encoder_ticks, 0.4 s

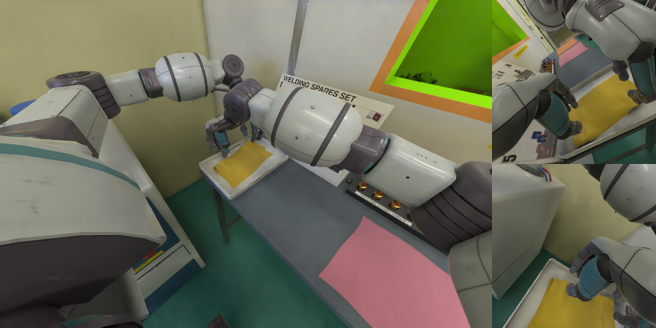R joints 115 -12 -86 91 73 -60 15, 463 475 89, 0 0 -100, 0 100 0, 26, tips 22 35 153, 30 81 155, 6 82 155. L joints 95 80 -62 95 125 -81 -78, 614 475 86, 0 -7 -100, -1 100 -7, 32, tips 21 -32 153, 30 -84 154, 6 -84 154. Torso joints 336. Base. Head 48 45. Camera 218 60 488, 47 53 -71, 74 -67 0
3356,1913,1065,3088,2876,1370,2215,26,22,35,153,30,81,155,6,82,155,3133,2960,1339,3134,3473,1131,1155,32,21,-32,153,30,-84,154,6,-84,154,336,0,0,2048,2593,2560

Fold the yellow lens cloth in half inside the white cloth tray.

3352,1927,1064,3100,2879,1372,2204,14,22,41,153,30,75,155,6,75,155,3134,2949,1339,3128,3459,1133,1163,21,21,-37,153,30,-78,155,6,-78,154,336,0,0,2048,2593,2560
